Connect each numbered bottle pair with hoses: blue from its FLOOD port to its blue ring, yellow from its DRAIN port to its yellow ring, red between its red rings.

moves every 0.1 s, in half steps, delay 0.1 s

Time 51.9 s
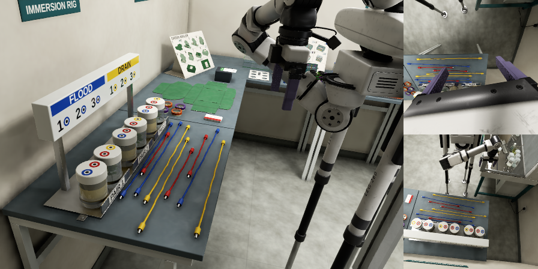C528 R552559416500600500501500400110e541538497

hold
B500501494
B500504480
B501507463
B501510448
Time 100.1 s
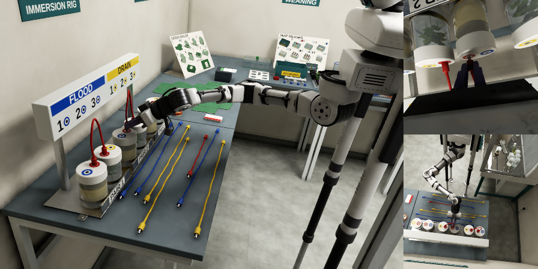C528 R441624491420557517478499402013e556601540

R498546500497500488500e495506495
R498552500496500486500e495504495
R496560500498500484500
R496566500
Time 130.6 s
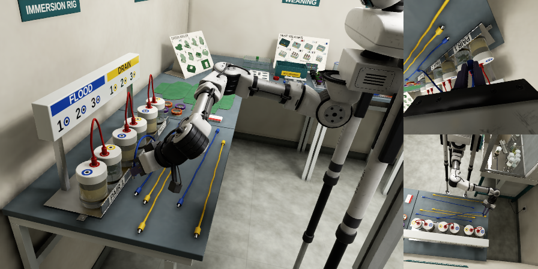C528 R462620419438568539439490421013e524569482

R389478515510500497500e496504450
R387490517e497514456
R397502516e499516458
R419508513
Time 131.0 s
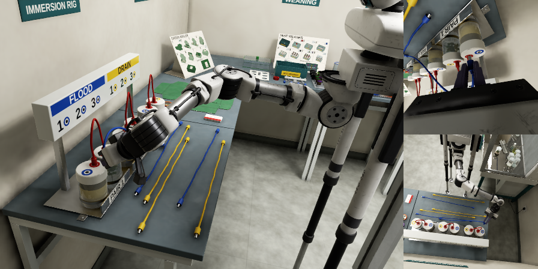C528 R441616421442567546438501421013e523570470

R443514511
R465518508
R478514505
R490508501
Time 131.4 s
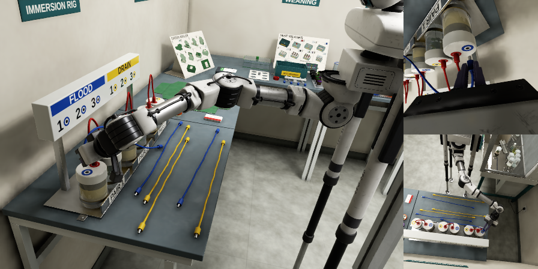C528 R428618424441567546439500421013e523573464

R498504500
hold
hold
hold
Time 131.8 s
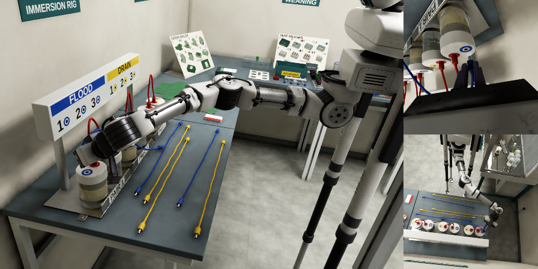C528 R426619424441567545439500421013e523574463

hold
hold
R506504499502500498500
R510508499
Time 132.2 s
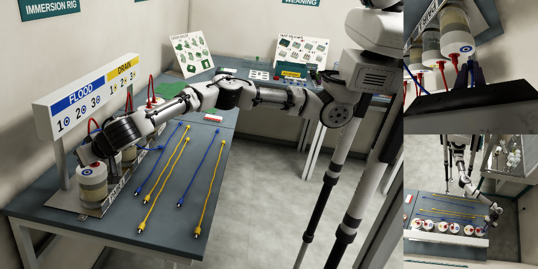C528 R426619424441567545439500421013e523574463

R510512497502500498500
R506514499502500498500
R502514500
R500514500
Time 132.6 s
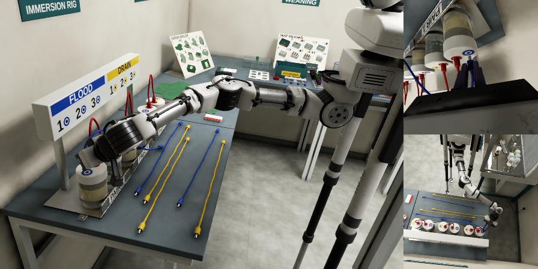C528 R428621424442567546439502421013e523575463

R500516500
R500518500
R500524500498500498500
R500534500495500495500
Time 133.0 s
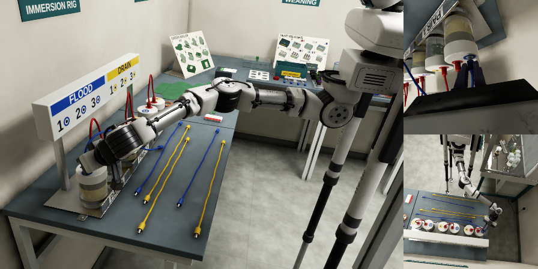C528 R428624424442567547439502421013e522577463

R498542500495500493500
R498550500495500489500
R498550500493500489500
R498558500492500487500
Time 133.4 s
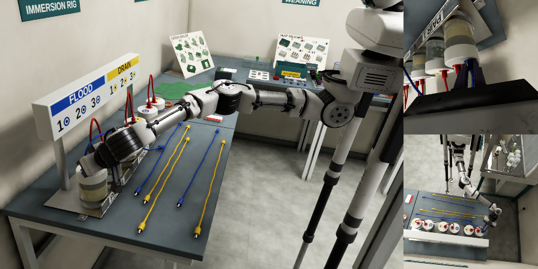C528 R428626424443568546439501421013e522579463

hold
R498556500
R498542500497498490500e500506504
R500526500499498494500e501494506
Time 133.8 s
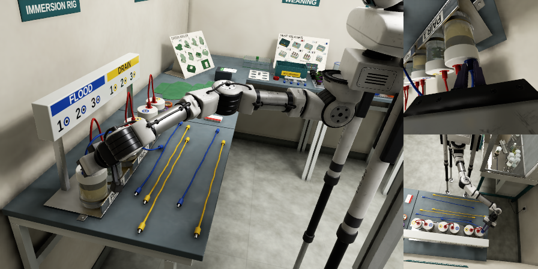C528 R428626424443568545438501421013e522579463

R500512500502498498500e498494502
R500500500502500500500
R500496498502500500500
hold
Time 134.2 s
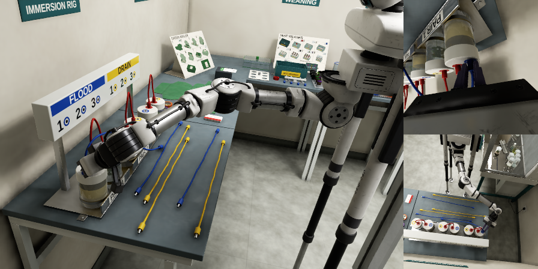C528 R428626424442567546439502421013e522577463

hold
R500498500500500500514
hold
hold
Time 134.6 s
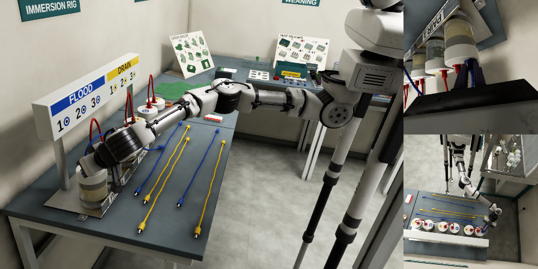C528 R428626424443568546439502421013e522577463

R502498498
R507494493
R515488490502498500500
R535478490504494496500
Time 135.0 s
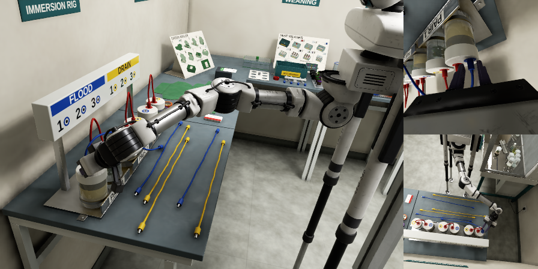C528 R429625423442567546439502421027e522577463

R558474495507490489500
R584474508514480478500e503460562
R601482522519470470500e507454580
R612492543524462463500e513456595
